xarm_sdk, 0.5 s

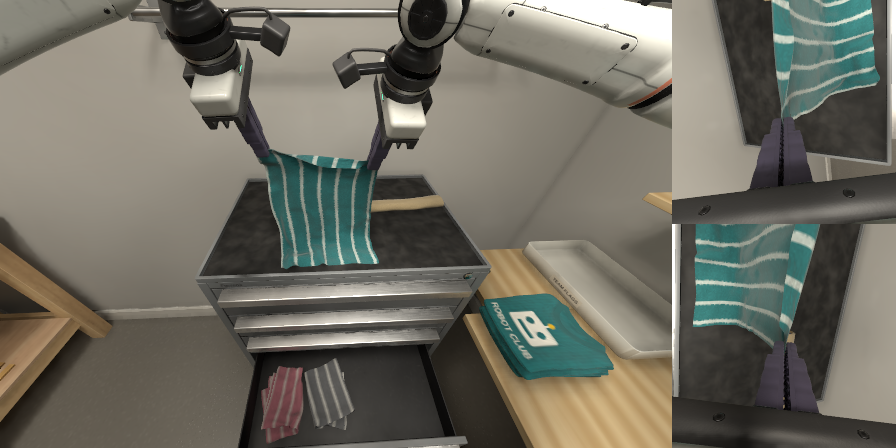R 585 -105 1184, 49 6 -87, 87 0 49, 3. L 584 116 1216, 49 -5 -87, -87 0 -49, 2. Base. Head -3 40. Camera 155 -4 1381, 77 -4 -64, -5 -100 0
right.set_servo_cartesian([584.7, -104.8, 1183.8, 150.4, -2.7, 91.8])
right.set_gripper_position(17)
left.set_servo_cartesian([584.1, 116.1, 1216.3, -150.3, -2.5, -91.7])
left.set_gripper_position(12)
base.move(0.0, 0.0, 0.0)
head.move(-3.0, 39.9)

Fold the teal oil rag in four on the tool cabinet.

right.set_servo_cartesian([543.7, -102.6, 1227.1, 150.4, -2.6, 91.4])
right.set_gripper_position(22)
left.set_servo_cartesian([544.1, 120.5, 1259.9, -150.4, -2.4, -91.6])
left.set_gripper_position(19)
base.move(-0.3, 0.0, 0.0)
